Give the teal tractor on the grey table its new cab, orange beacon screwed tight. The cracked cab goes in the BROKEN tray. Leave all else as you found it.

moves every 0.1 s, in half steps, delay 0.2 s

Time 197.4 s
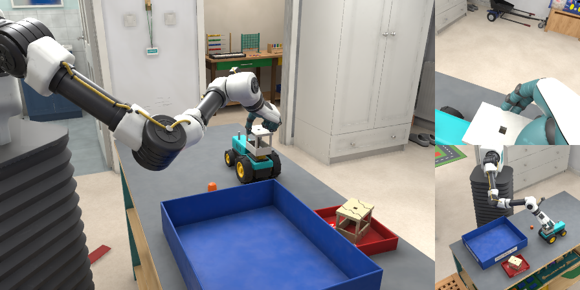C522 R537597526483589542593501536054t516511624i524580625m506580625r490543556l478542551e473571434

hold
R498494499
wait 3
R496498499
R496500501499498498500
R496504501
R496506499
R496508499
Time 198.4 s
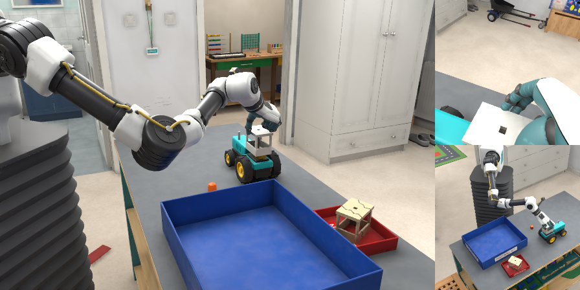C522 R537598526483590541593500537054t516511624i524580625m506580625r490543556l478542551e473572434

R496508499
R498506499
R498506499
R498506499
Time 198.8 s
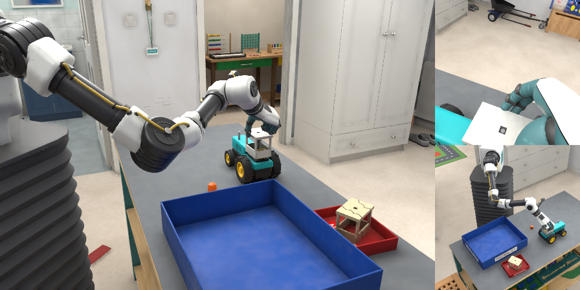C522 R537600526484590541593500537054t516511624i524580625m506580625r490543556l478542551e472573434

R496508499
R496508499
R498506499
R498504499
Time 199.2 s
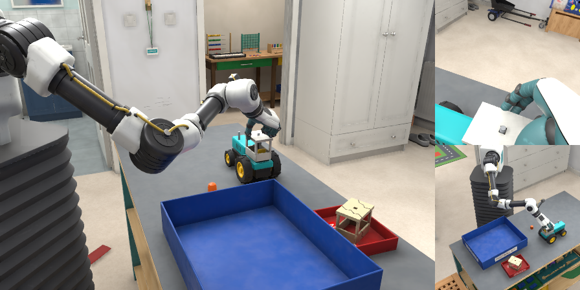C522 R537603526483590541593500537054t516511624i524580625m506580625r490543556l478542551e471574434

R498502499
R496504499
hold
hold
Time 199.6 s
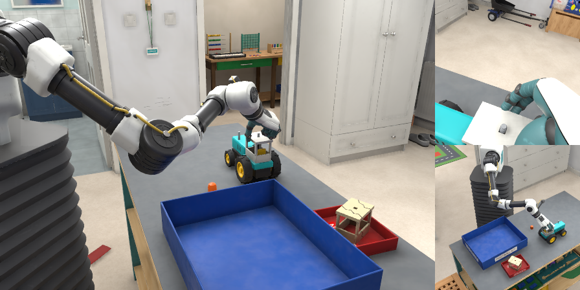C522 R537604526484590541593500537054t516511624i524580625m506580625r490543556l478542551e471574435

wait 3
R498494499500500500500t500509500i499495500m500496500
R498492499t500499500i500499500m500499500
Rt500498500i500502500m500502500
R497492497t500496500i500504500m500504500
